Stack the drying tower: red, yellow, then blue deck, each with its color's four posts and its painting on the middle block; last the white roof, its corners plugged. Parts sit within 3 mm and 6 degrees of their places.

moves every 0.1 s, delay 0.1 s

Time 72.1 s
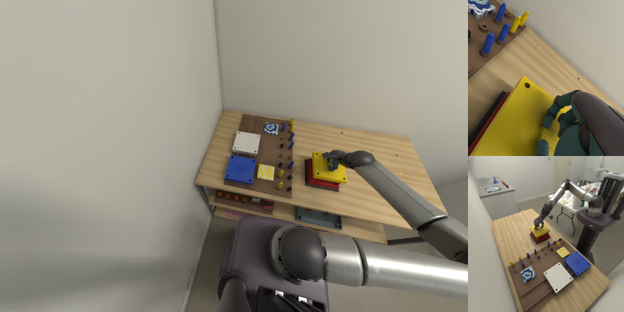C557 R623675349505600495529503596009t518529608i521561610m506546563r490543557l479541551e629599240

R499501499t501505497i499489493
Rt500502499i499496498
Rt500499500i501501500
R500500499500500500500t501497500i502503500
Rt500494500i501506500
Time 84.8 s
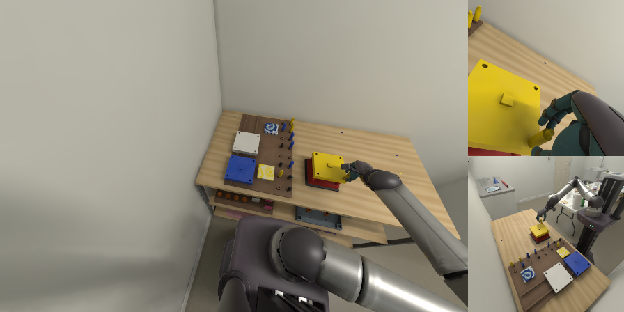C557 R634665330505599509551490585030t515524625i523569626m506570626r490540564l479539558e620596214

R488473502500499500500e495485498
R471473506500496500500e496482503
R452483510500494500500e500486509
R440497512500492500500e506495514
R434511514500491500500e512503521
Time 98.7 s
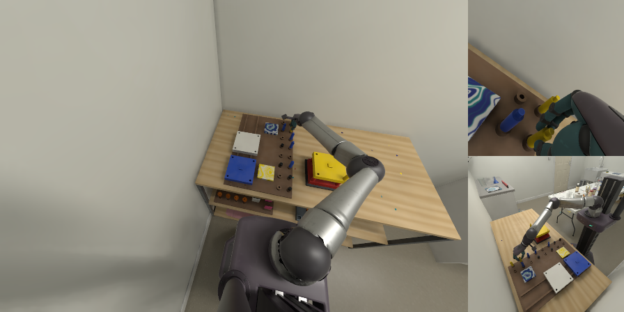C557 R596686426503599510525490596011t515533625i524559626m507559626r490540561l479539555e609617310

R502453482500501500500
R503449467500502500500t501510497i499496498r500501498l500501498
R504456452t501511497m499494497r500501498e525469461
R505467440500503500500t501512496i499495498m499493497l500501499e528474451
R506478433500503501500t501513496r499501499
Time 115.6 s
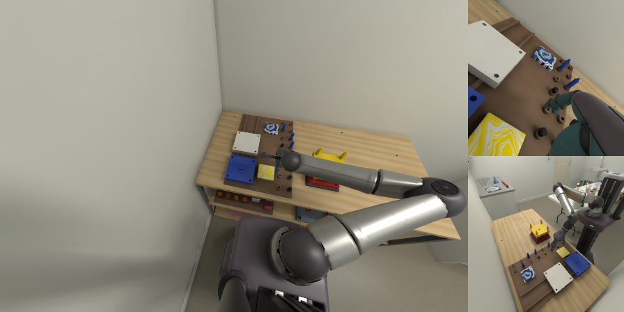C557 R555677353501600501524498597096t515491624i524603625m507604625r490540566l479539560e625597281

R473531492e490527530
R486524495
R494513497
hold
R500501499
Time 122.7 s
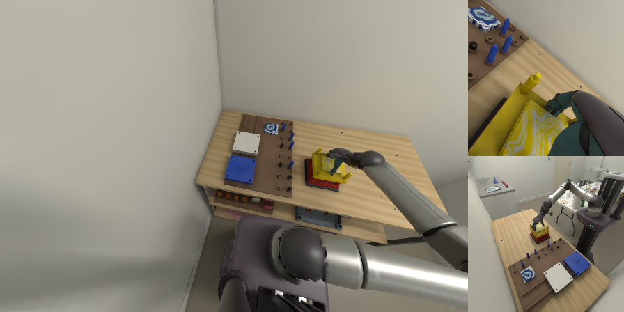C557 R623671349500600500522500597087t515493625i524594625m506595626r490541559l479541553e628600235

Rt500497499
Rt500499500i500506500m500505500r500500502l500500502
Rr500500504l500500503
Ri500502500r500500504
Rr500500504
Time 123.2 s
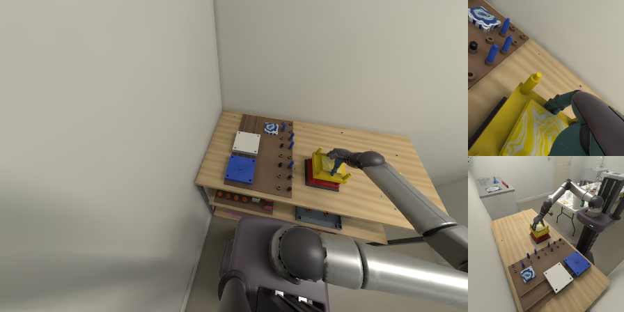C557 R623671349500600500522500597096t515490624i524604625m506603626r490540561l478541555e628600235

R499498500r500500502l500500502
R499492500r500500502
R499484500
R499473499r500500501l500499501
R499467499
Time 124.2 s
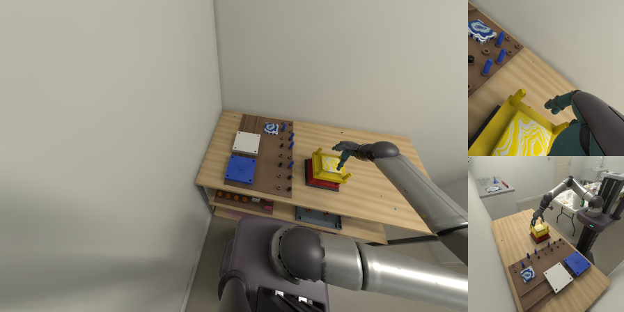C557 R623657349500600500522500597096t515491624i524603625m506603626r490540566l479539559e626593234

hold
hold
Ri499500500m500499500
Rt500499500i497501500m499483498
Rt500498499i494502499m498456484
Rt500498499i493502499m499446461
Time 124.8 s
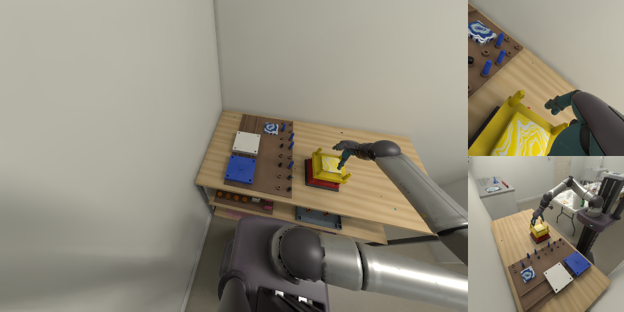C557 R623656349500600500522500597095t515490624i523604625m506598625r490540566l479539559e626593234

Rt501498500m501463455
Ri497501499m501485468
Rt500499500m501497486
Rm501499495
Ri500503499
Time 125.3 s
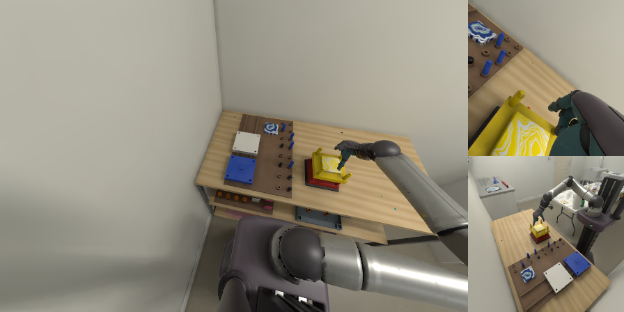C557 R623656349500600500522500597070t515488623i515603625m506543576r490540566l479539559e626593234

Rm500500499
R498499499t500509502i500496501
R488497500t500512501i500488501
R475496500t500514500i500488500
R457495501t500510496i500493498
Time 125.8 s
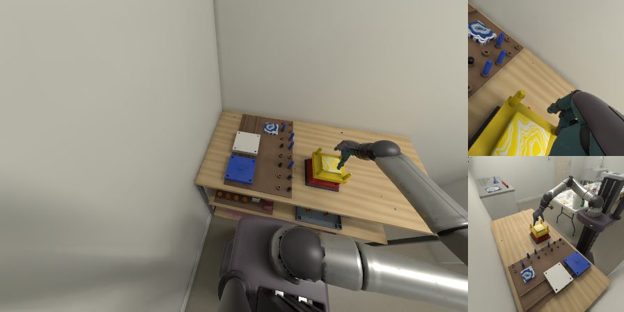C557 R622656349500600500523500597060t515495625i515597626m506543574r490540566l479539559e626593234

R444496502t500510491i500491488
R434498503t501512484i501488483e497481521
R430502503t501510486i501490485e498484528
R429507502t501511491i501491493e499488535
R429512502t499501499i499501500e501493542
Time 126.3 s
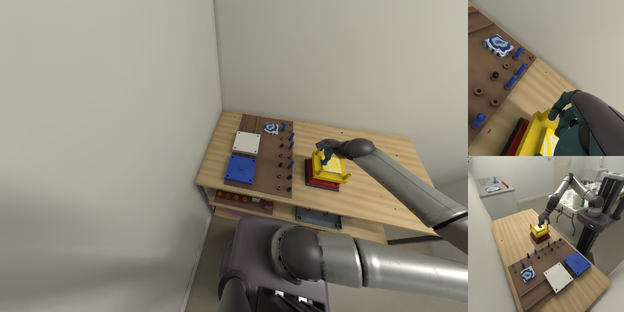C557 R600655350500600500522500597031t517515610i516577609m506543574r490540566l479539559e625585240

R430516502t500505499i501497499m500500497r500500498l500500498e501498549
R431518502i501496499m500501500r500500501l500500501e499503557
R431519502m500500501r500500501l500500501e497506563
R431519502t500502500i500497500r500500501e492508570
R431519503t500502500e486511575
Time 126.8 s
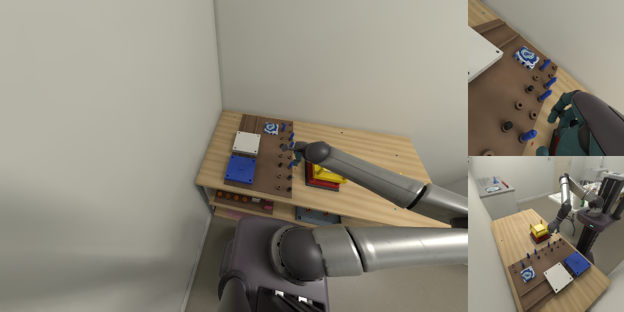C557 R571662351500600500522500597021t517522606i517571607m506544574r490540566l479539560e625584261

R431520502t500498500e480513578
R431520502t500501499i500497499m500500498r500500498l500500498e472515580
R431519501t500500499i500499500m500501500r500500499l501500500e464517579
R431519502t500503499i500497499m500500498r500500498l500500499e457519577
R431519502t501501501i500502501m500500501r500500501l500500501e451519573
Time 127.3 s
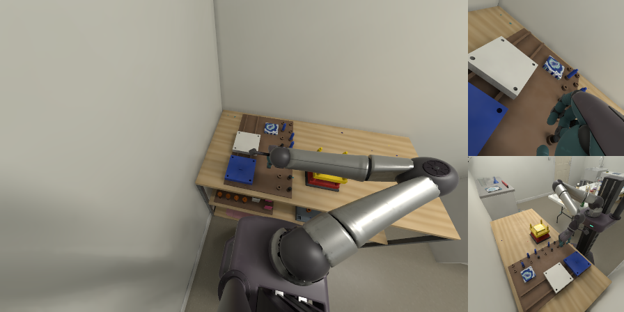C557 R542670352500600500522500597018t516523606i517568607m506544573r490540565l479539559e616590294

R432520502e445522568
R435521501e443523560
R449524500e453524545
R465526500
R482520499
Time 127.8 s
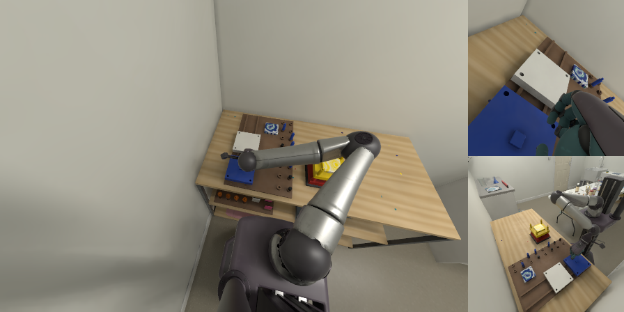C557 R515679353500600500522500597018t517524607i517570608m506544574r490540566l478539560e595599321

hold
hold
R501500499
hold
hold
hold
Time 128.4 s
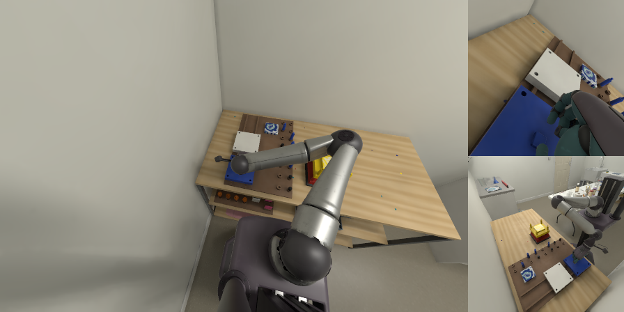C557 R510684353500600500522500597018t517524607i517570608m506544574r490540566l478539560e589602325

hold
R502499499
hold
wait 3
R500505499
R499511498
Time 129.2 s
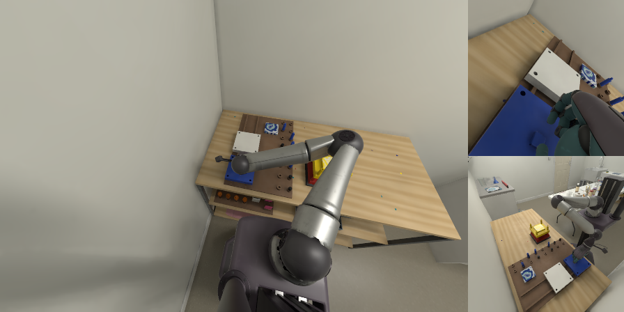C557 R510684353500600500522500597018t517524607i517570608m506544574r490540566l478539560e590602325

R499515498
R499515498
R500513498
R500510498
R500506499
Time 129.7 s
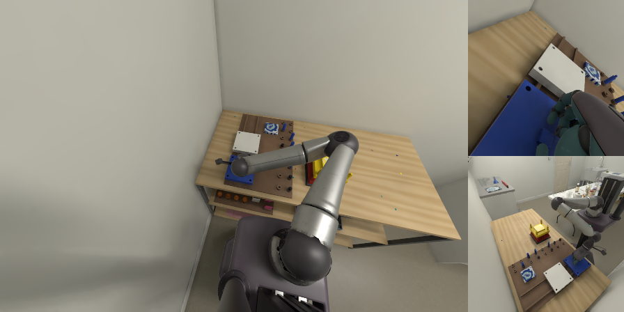C557 R510689353500600500522500597018t517524607i517570608m506544574r490540566l478539560e589605326

hold
R501501499
Rt500505499i500495500e501503500
hold
Rt500504500
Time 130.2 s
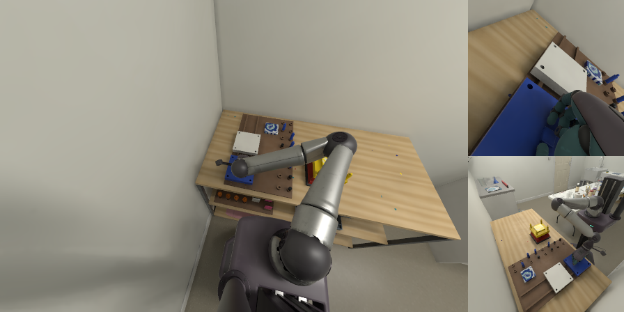C557 R510691353500600500522500597014t517526606i517568607m506544574r490540566l478539560e588606327

Rt500499500i501496500
Rt500497500i501496501
Ri500496501
Ri500496500
Ri500496500
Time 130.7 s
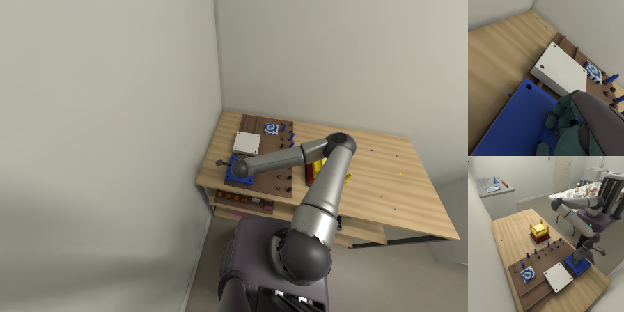C557 R510692353500600500522500597012t517525606i518562607m506544574r490540566l478539560e588607327

Ri501496500
Ri501496501
Ri500500501
Rt500505499i500498499m500500499r500500499l500500499
Rm500500497r500500497l501500498
Ri500497499l501500497
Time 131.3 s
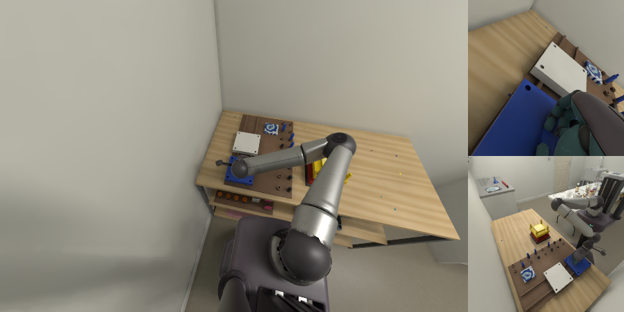C557 R510692353500600500522500597011t517525606i519558608m506544574r490540566l478539560e588607327

Rt500504498i501494497m500500497r500500497
Ri501493497m500500497l500501498
Rt500504498m500500497r500501498l500501498
Rt500504497i501492496m500500497r500501498
Rt500505497i502491496r500501498l500501498
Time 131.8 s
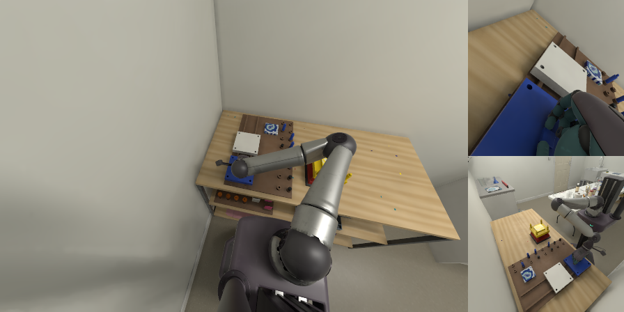C557 R510692353500600500522500597009t517528607i518561608m506544569r490540562l479540556e589607327

R500500499t500505497i502490495m500501498r500501498
R500497499
R500494499t500506496i502489494m500501498r499501498l500500498
R500490499t500507496i502488494m500500498r499501498
R501486499
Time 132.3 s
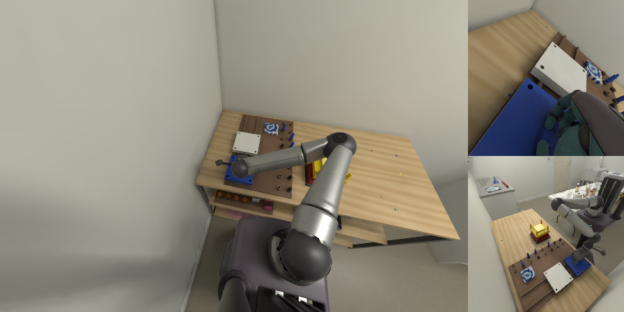C557 R510691353500600500522500597009t518529607i518561609m506545566r490542559l478541553e589607327

R501484499t499507495i502487493m500500498r500501498l500501499e502493497
R501486499
R500490499
hold
hold
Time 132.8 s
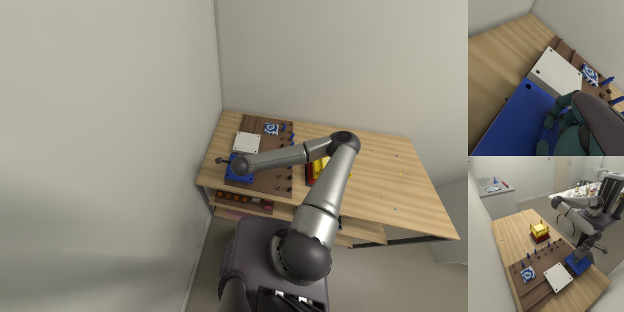C557 R510686353500600500522500597009t518529608i520561609m506545563r490543557l478542552e589604326

hold
R504491499
R507484499
R515476498
R523473498e525482478
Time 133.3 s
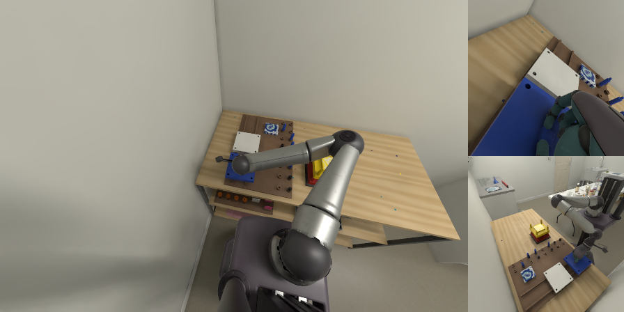C557 R511683353500600500522500597009t518529608i520561609m506545563r490543557l478542552e590602325

R535472497e536481467
R546474497e543481457
R556474497e548478445
R561473496e550477435
R564472496e547478427
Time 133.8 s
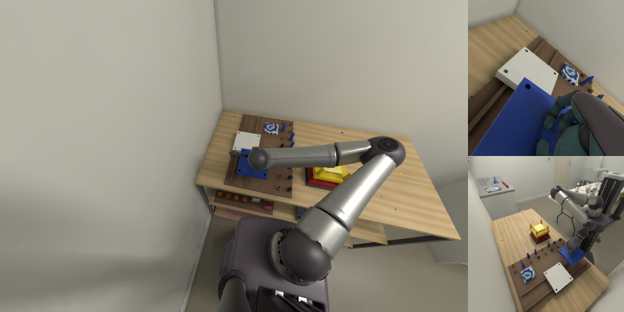C557 R528672352500600500522500597009t518529608i520561609m506545563r490543557l478542552e605593311

R565472496499500500500e541480423
R566472496e534483420
R566472497e527486420
R566471496e520489422
R566472496e514493426
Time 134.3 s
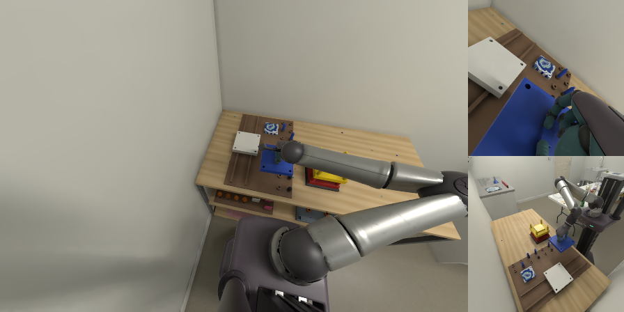C557 R555660351500600499522501597009t518529608i520561609m506545563r490543557l478542552e621585279

R567474496e509497431
R568477497e505501438
R569483497500500500500e503507445
R569489496e502511453
R570494496e502516460
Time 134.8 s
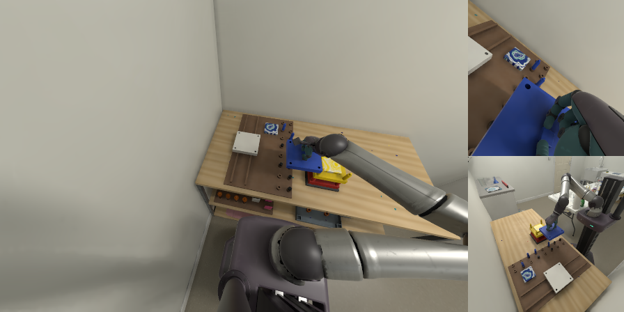C557 R584651350500600499522501597009t518529608i520561609m506545563r490543557l478542552e626585250

R569496496e501516467
R566497496e501516474
R561497496e501516480
R553499497
R544503497
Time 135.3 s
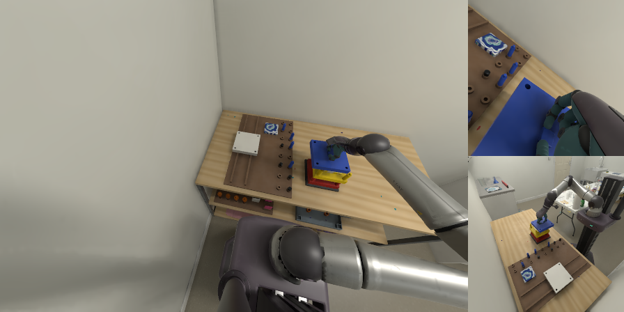C557 R612650349499600499522501597009t518529608i520561609m506545563r490543557l478542552e626591236

R530509498
R517513498
R507511499
hold
hold
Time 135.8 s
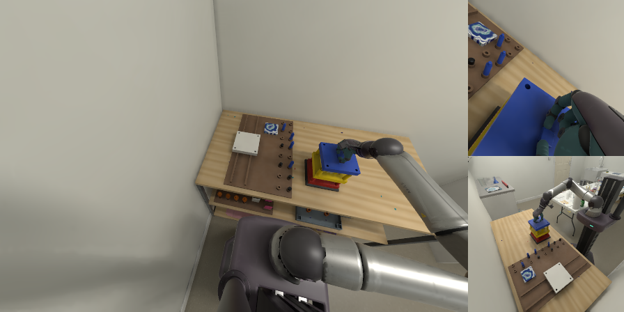C557 R623654349499600499522501597009t518529608i520561609m506545563r490543557l478542552e627596233

hold
R498498499499500500500
hold
R498499500499501500500
R498499500500504499500
R497499500
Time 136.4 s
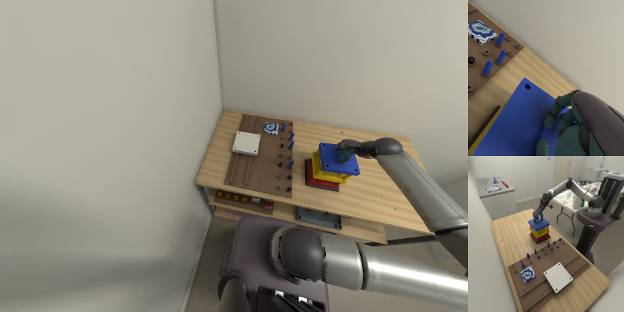C557 R623655349499600498523502597009t518529608i520561609m506545563r490543557l478542552e627596234

R497499500500503500500
Rt500507495r500500499l500500499
R499499499500501500500
hold
hold
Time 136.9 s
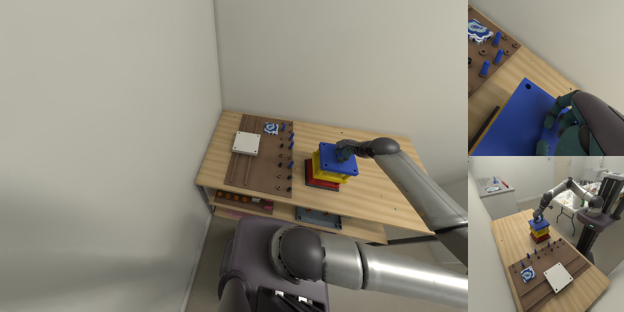C557 R622655349500600498527502596009t518529608i520561609m506545563r490543556l478542551e627595235

R499499499500499500500
R499499499501498500500
hold
hold
R499500499
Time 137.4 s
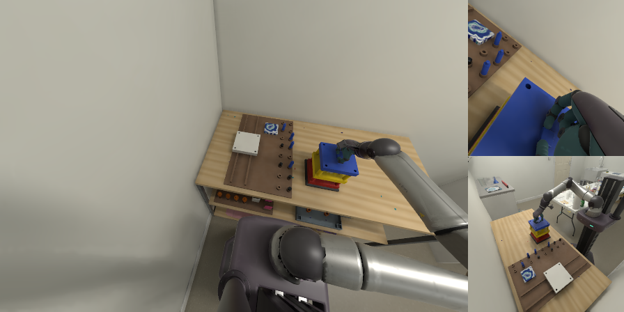C557 R623655349500600499525501597009t519529608i520561609m506545563r490543556l478542551e627596234

R499502500
R499504500
R499504500
R499504499500500499500
R499503499
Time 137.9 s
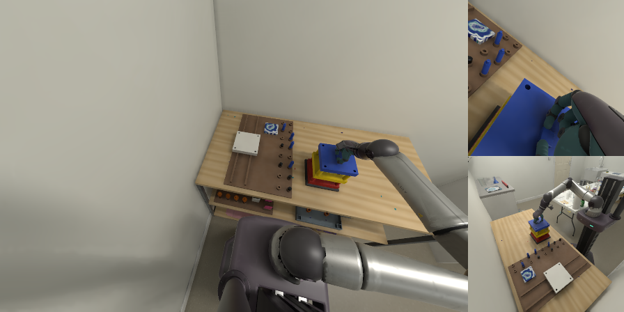C557 R623657349499600499525501597009t519529608i520561609m506545563r490543556l478542551e627596234

R499502499
hold
hold
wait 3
R498498499
R497498499
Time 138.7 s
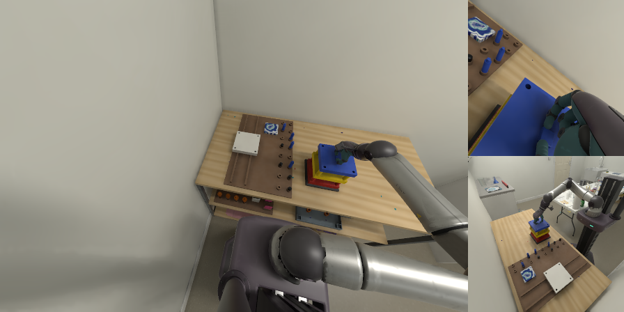C557 R623658349500600499525501597009t519529608i520561609m506545563r490543556l478542551e627597234

hold
hold
hold
R499499500
R500499500
R500501500
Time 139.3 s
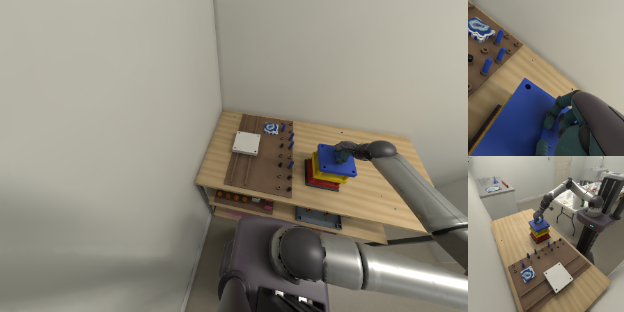C557 R622658349500600499525501597009t519529608i520561609m506545563r490543556l478542551e627596234

hold
R499501499
R499501499t500505497i500490494
Rt500502499i500496498
Rt500499500i500501500
